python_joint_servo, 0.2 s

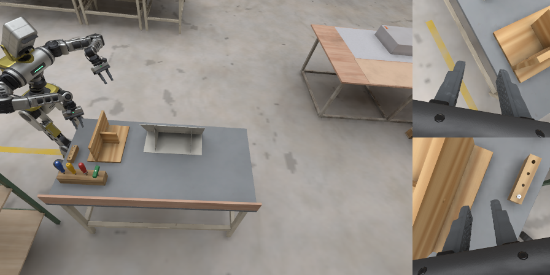R joints 114 35 -120 108 -99 79 108, 481 -197 205, 30 -28 -91, -60 -80 4, 26. L joints 87 53 -69 118 -108 81 43, 491 168 306, 55 -20 -81, -35 -94 -1, 42. Torso joints 422. Base. Camera 1452 -892 1437, -12 60 -79, 94 31 10
right.servo_j([1.989, 0.604, -2.095, 1.878, -1.722, 1.373, 1.891])
right.gripper.move(0.026)
left.servo_j([1.510, 0.929, -1.211, 2.053, -1.886, 1.413, 0.749])
left.gripper.move(0.042)
torso.move(0.422)
base.move(0.000, 0.000, 0.000)

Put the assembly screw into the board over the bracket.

right.servo_j([1.950, 0.804, -2.139, 1.924, -1.671, 1.239, 1.549])
left.servo_j([1.510, 0.928, -1.211, 2.051, -1.885, 1.414, 0.748])
